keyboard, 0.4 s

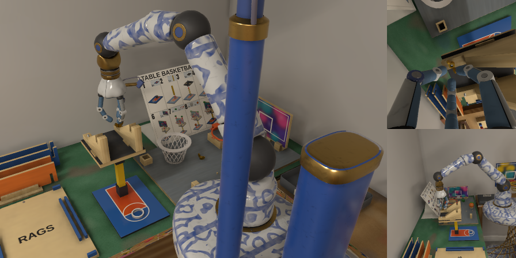R -252 612 1055, 1 100 0, -29 0 -96, 21, tips 0 -19 146, 16 10 147, -16 9 146. Base. Camera 1657, 1 53 85, 100 -1 0

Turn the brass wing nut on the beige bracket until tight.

> f6 s1 e1
